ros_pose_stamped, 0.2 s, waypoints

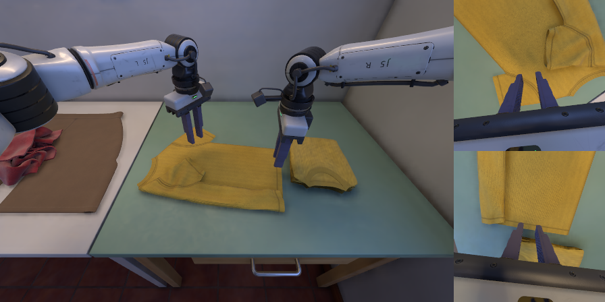R 509 -129 877, -1 0 -100, 100 -8 -1, 26. L 596 134 877, 0 0 -100, -82 57 0, 28. Base. Head 3 45. Camera 151 4 1261, 71 4 -71, 5 -100 0
right_pose: {position: {x: 0.5091, y: -0.1287, z: 0.8766}, orientation: {x: -0.736, y: -0.677, z: 0.002, w: 0.002}}
right_gripper: {position: 0.0264}
left_pose: {position: {x: 0.5957, y: 0.1336, z: 0.8767}, orientation: {x: 0.465, y: -0.885, z: -0.002, w: 0.002}}
left_gripper: {position: 0.0282}
base: {forward: 0.0000, left: 0.0000, turn_left: 0.000}
head: {pan: 0.052, tilt: 0.787}

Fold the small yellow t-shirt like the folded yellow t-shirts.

right_pose: {position: {x: 0.5091, y: -0.1287, z: 0.8764}, orientation: {x: -0.736, y: -0.677, z: 0.002, w: 0.002}}
left_pose: {position: {x: 0.5957, y: 0.1336, z: 0.8765}, orientation: {x: 0.465, y: -0.886, z: -0.002, w: 0.002}}
base: {forward: 0.0122, left: 0.0000, turn_left: -0.005}
head: {pan: 0.053, tilt: 0.788}
